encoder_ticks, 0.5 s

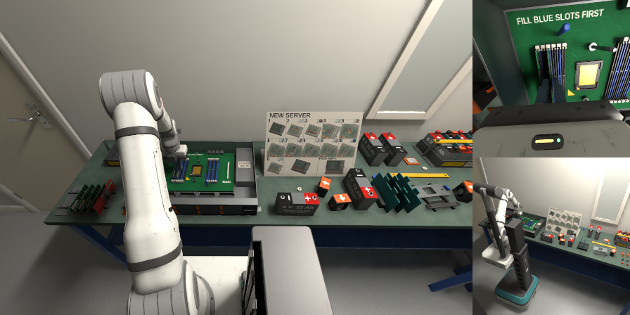R joints 76 44 98 0 38 14, 196 -544 44, 0 1 -100, -100 1 0, 10. Torso joints 555. Base. Head -90 46. Camera -76 69 737, 0 -70 -72, -100 0 0
2912,2548,3165,2047,2483,2213,10,555,0,0,2048,1025,2569

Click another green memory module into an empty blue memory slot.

2873,2450,3158,2047,2589,2251,10,554,0,0,2048,1026,2569
